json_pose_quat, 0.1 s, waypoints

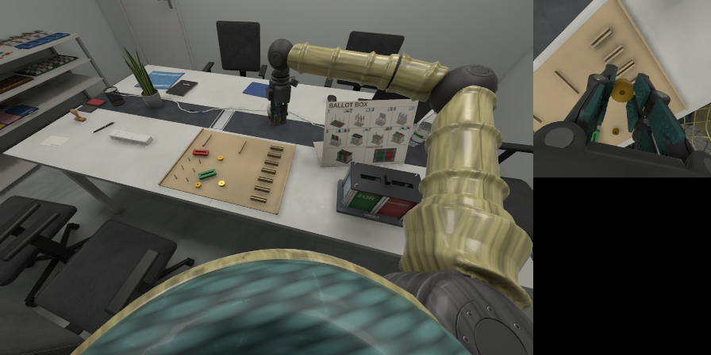R 773 -243 250, 0 -1 -100, -100 -10 0, 24. Base. Head -15 51. Camera 124 -20 710, 61 -16 -78, -26 -97 0
{"arm": {"position": [0.773, -0.243, 0.250], "rotation": [0.004, 0.740, -0.672, 0.002], "gripper": 0.024}, "base": [0.000, 0.000, 0.000], "head": [-0.260, 0.890]}

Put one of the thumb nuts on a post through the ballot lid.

{"arm": {"position": [0.709, -0.324, 0.250], "rotation": [0.006, 0.805, -0.593, 0.002], "gripper": 0.000}, "head": [-0.259, 0.890]}
